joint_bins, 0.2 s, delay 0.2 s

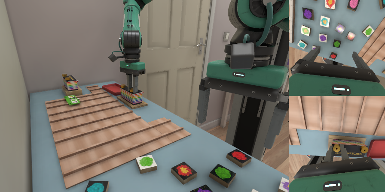R joints 13 69 -59 113 48 -61 -135, 344 -392 76, 0 0 -100, 5 -100 0, 23. L joints 38 23 -66 97 44 -94 62, 496 66 138, 0 0 -100, 0 -100 0, 110. Torso joints 870. Base. Camera 816 144 304, -67 -66 -34, -70 71 0

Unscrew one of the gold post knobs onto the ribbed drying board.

128 128 128 128 128 128 128 47 128 128 128 128 128 128 128 255 128 128 128 128
